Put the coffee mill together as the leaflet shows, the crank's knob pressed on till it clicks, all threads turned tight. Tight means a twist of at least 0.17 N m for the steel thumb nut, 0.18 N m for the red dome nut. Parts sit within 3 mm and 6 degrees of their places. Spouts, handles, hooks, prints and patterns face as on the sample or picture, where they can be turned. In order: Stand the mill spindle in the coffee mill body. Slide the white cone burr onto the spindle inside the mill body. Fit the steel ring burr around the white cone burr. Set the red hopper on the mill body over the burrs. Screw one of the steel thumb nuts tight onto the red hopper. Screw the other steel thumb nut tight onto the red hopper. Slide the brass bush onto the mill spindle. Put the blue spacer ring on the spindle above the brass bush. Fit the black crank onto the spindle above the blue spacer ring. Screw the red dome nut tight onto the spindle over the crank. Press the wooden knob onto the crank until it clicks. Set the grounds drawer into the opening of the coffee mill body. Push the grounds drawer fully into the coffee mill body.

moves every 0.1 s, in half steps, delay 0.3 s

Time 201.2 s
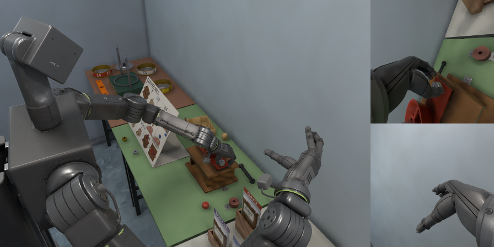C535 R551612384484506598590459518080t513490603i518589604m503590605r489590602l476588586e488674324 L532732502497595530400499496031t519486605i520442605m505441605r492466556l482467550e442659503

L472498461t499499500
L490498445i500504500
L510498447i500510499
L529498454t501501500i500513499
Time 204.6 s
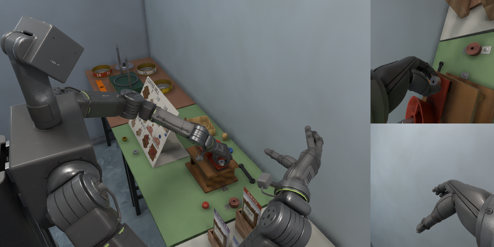C535 R551612385484506598590459518080t513490603i518589604m503590605r489590602l476588586e488674324 L529732503502595531401498512020t514477604i520444605m504443605r492466550l482467545e439657507

L496500501499546498500t497478492i499511497m501512495l500499499
L496498501500546500500i498512497m500513495r499499499
L497500500500546500500t494478492
L497500500500546500500i498513496
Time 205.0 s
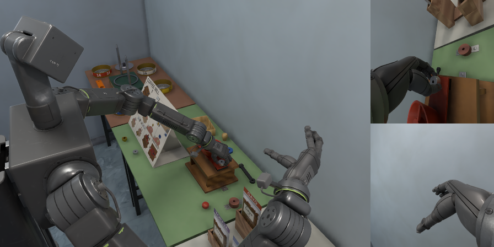C535 R551612385484506598590459518080t513490603i518589604m503590605r489590602l476588586e488674324 L529732503510595529407499536019t517475604i520444605m504444605r492466548l482466543e439654509

L497500500500546500500t491479492r500499500
L497500500499548498500
L497500500499548498500t487480492
L497500500499546498500t485480492m502511494
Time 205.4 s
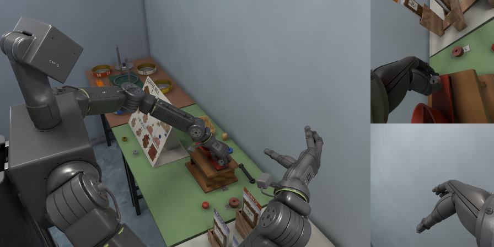C535 R551612384484506598590459518080t513490603i518589604m503590605r489590602l476588586e488674324 L529732504515595526417498556017t521474604i519443605m503445606r491465547l482465543e440652509

L496500498499538498500
L497500497499528498500
L497500497499518498500
hold
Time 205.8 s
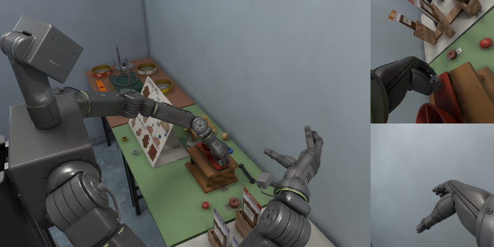C535 R551612385484506598590459518080t513490603i518589604m503590605r489590602l476588586e488674324 L529732504521595522433498574016t523473603i519443605m504446606r492464547l482465543e439656507

hold
hold
hold
hold
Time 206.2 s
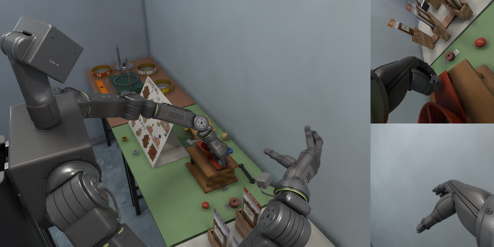C535 R551612385484506598590459518080t513490603i518589604m503590605r489590602l476588586e488674324 L529732504524595519439499579017t523474603i519443605m504445606r492464547l482465543e440658505

Lt492490497i500507498m501506497
Lt499500500i500501500m500501500
Lt500501500i500499500m500499500
Lt499502500i500498500m500498500
L496500495500502500500t498502500i500498500m500497500
Lt498502500i500497500m500497500
Lt494508501i500495500m500493500r500500501l500500502
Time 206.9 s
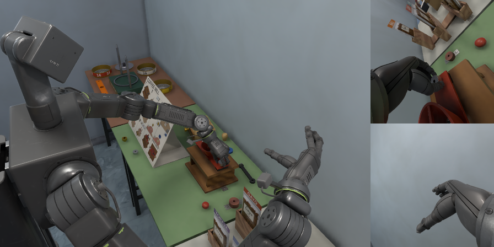C535 R551612385484506598590459518080t513490603i518589604m503590605r489590602l476588586e488674324 L529732504524595519440499580019t525475603i519442606m504445606r492464547l482465543e440658505

Lt491509502m501494500r500502505l500501503
Lt489510501i501498499l500502505
Lt492504501i501500500r500501503l500501503
Lt496500500i501500500r500500502l500500503
